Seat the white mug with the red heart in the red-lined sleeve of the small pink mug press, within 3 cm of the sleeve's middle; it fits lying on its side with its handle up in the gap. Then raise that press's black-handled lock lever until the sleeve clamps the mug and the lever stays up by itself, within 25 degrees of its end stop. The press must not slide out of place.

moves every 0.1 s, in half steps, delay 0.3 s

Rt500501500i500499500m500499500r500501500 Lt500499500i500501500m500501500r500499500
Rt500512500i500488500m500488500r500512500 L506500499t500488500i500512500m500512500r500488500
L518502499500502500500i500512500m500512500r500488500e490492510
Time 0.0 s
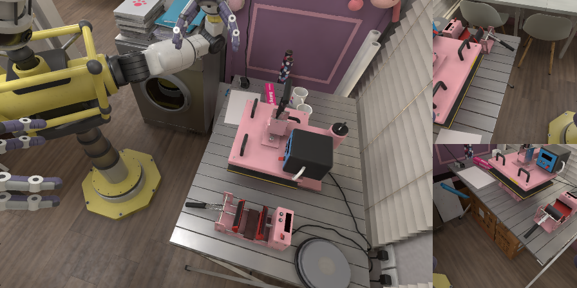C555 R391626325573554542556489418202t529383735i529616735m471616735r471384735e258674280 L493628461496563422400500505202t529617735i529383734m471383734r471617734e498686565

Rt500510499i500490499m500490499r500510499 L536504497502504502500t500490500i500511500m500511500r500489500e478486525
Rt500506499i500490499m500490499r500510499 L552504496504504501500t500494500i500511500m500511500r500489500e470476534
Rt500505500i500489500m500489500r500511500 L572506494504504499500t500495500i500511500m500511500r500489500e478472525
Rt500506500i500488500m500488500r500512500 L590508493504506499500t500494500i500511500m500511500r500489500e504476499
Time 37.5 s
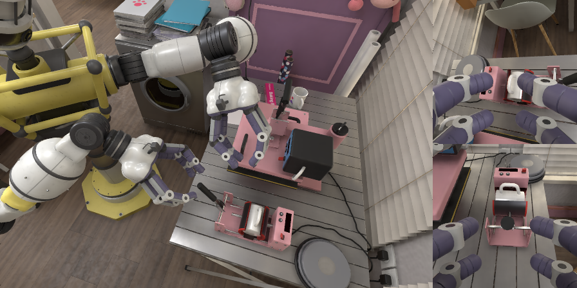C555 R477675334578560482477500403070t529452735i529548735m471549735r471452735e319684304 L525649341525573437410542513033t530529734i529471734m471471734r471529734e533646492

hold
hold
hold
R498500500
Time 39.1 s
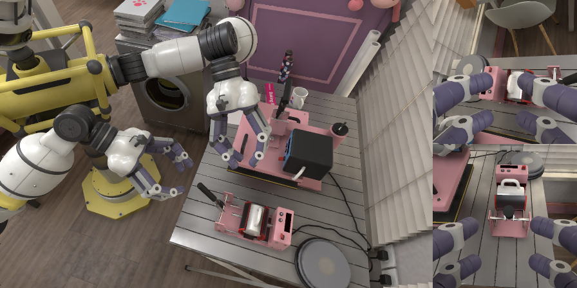C555 R471672335577562482478500403070t529452735i529548735m471548735r471452735e318682303 L525649341525573437410542513033t530529734i529471734m471471734r471529734e533646492

done
